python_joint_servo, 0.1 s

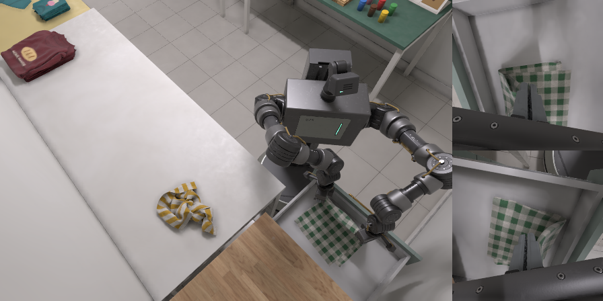R joints 123 -6 -113 116 -54 9 140, 410 27 856, 15 6 -99, -94 32 -12, 2. L joints 118 20 -126 96 -63 16 9, 582 210 856, 12 5 -99, 43 -90 1, 3. Torso joints 583. Base. Camera 930 -301 2197, -48 -9 -88, -12 99 -3
right.servo_j([2.139, -0.102, -1.973, 2.027, -0.940, 0.161, 2.440])
right.gripper.move(0.002)
left.servo_j([2.055, 0.348, -2.198, 1.671, -1.093, 0.283, 0.152])
left.gripper.move(0.003)
torso.move(0.583)
base.move(0.000, 0.000, 0.000)

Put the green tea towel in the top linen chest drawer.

right.servo_j([2.083, -0.061, -2.027, 1.998, -0.918, 0.146, 2.299])
right.gripper.move(0.003)
left.servo_j([2.000, 0.292, -2.215, 1.573, -1.065, 0.302, 0.056])
left.gripper.move(0.000)
